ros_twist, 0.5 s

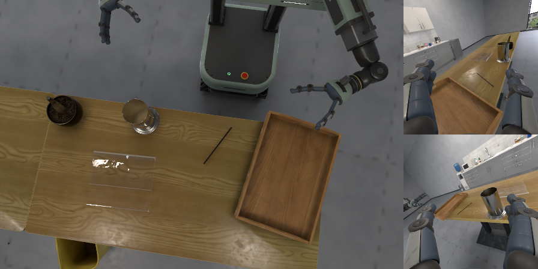R 397 -466 1029, 87 48 -7, 42 -81 -41, 126, tips 0 -75 146, 12 74 147, -12 74 147. L 588 201 1030, 57 -82 -7, -80 -53 -28, 126, tips 0 75 145, 12 -74 147, -12 -74 147. Camera 862 -90 1922, -15 -4 -99, -14 99 -2

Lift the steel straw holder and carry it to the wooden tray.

right_twist: {linear: {x: 0.031, y: 0.008, z: -0.028}, angular: {x: -0.08, y: 0.02, z: -0.02}}
right_gripper: {position: 0.126}
right_thumb: {thumb_x: 0.000, thumb_y: 0.000, thumb_z: 0.000}
right_index: {index_x: 0.000, index_y: 0.000, index_z: 0.000}
right_middle: {middle_x: 0.000, middle_y: 0.000, middle_z: 0.000}
left_twist: {linear: {x: 0.008, y: -0.021, z: -0.016}, angular: {x: 0.14, y: -0.09, z: -0.16}}
left_gripper: {position: 0.105}
left_thumb: {thumb_x: 0.000, thumb_y: -0.029, thumb_z: 0.001}
left_index: {index_x: 0.000, index_y: 0.029, index_z: 0.001}
left_middle: {middle_x: 0.000, middle_y: 0.029, middle_z: 0.001}
